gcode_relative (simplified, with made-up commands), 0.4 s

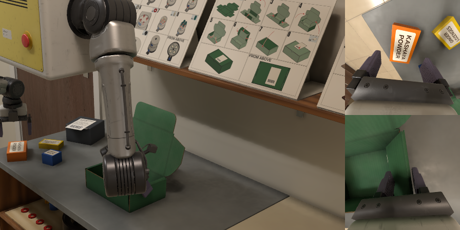R 236 -106 63, 54 0 -84, 1 -100 0, 44. L 130 510 99, 0 0 -100, 87 -49 0, 94. Base. Camera -735 -1294 855, 64 69 -34, 74 -68 1

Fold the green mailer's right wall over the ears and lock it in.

T1 G91 G1 X9.3 Y4.5 Z-18.5 A-0.3 B15.9 C-0.1 S40.8
T2 G91 G1 X0.0 Y0.0 Z0.0 A0.0 B0.0 C0.0 S94.0
